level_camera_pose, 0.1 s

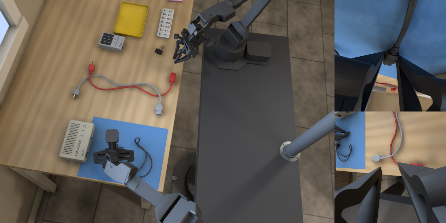R 107 1069 716, -46 83 -32, -10 31 94, 26. L -129 1240 384, -3 83 56, -100 1 -7, 19. Camera 1257, 6 91 41, 100 -6 0
R527767429454583468490531594026 L468810346497583556400501493019

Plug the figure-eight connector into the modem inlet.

R527767429454583468490531594025 L468810346497583555400501493014
